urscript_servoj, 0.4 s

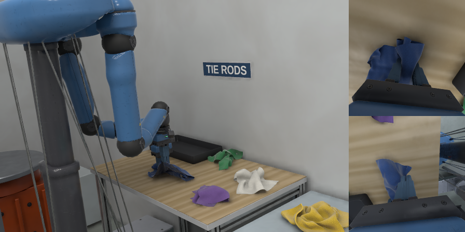R joints -33 -6 113 0 -107 -56, 339 -44 977, 0 0 -100, -100 1 0, 2. L joints -19 1 87 0 -88 -71, 423 97 877, 0 0 -100, 100 -1 0, 31. Torso joints 845. Base. Camera -632 -1452 1544, 58 78 -22, 79 -61 -9
servoj([-0.5832, -0.1107, 1.9713, 0.0030, -1.8623, -0.9801]) # right
rq_move(249) # right
servoj([-0.3332, 0.0237, 1.5140, -0.0018, -1.5342, -1.2440]) # left
rq_move(172) # left
set_torso([0.845])
set_base([0.000, 0.000, 0.0000])

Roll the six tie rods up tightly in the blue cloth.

servoj([-0.6048, -0.1294, 1.9761, 0.0032, -1.8487, -0.9587]) # right
rq_move(246) # right
servoj([-0.3324, 0.0253, 1.5090, -0.0014, -1.5311, -1.2442]) # left
rq_move(185) # left
